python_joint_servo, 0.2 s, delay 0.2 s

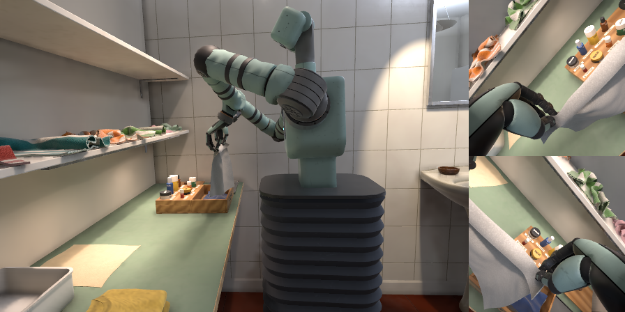R joints 11 65 13 135 108 -122 78, 353 -344 313, -10 -1 -99, 99 5 -11, 0, tips 16 39 102, 18 49 106, 4 43 103. L joints 121 9 -91 95 111 -92 143, 344 -155 312, -11 0 -99, -99 -4 11, 0, tips 12 -41 101, 20 -47 105, 2 -48 105. Torso joints 342. Base. Camera 107 989 438, 14 -98 -14, -99 -14 -4
right.servo_j([0.194, 1.138, 0.231, 2.359, 1.883, -2.131, 1.361])
right.gripper.move(0.000)
right.move_thumb(0.016, 0.039, 0.102)
right.move_index(0.018, 0.049, 0.106)
right.move_middle(0.004, 0.043, 0.103)
left.servo_j([2.112, 0.163, -1.588, 1.663, 1.944, -1.610, 2.488])
left.gripper.move(0.000)
left.move_thumb(0.012, -0.041, 0.101)
left.move_index(0.020, -0.047, 0.105)
left.move_middle(0.002, -0.048, 0.105)
torso.move(0.342)
base.move(0.000, 0.000, 0.000)

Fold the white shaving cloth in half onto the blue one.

right.servo_j([0.180, 1.124, 0.249, 2.345, 1.879, -2.131, 1.334])
right.move_thumb(0.017, 0.063, 0.088)
right.move_index(0.016, 0.026, 0.094)
right.move_middle(0.004, 0.037, 0.100)
left.servo_j([2.111, 0.145, -1.588, 1.635, 1.951, -1.615, 2.477])
left.move_thumb(0.016, -0.062, 0.089)
left.move_index(0.016, -0.029, 0.095)
left.move_middle(0.004, -0.037, 0.099)
base.move(0.011, -0.055, 0.000)
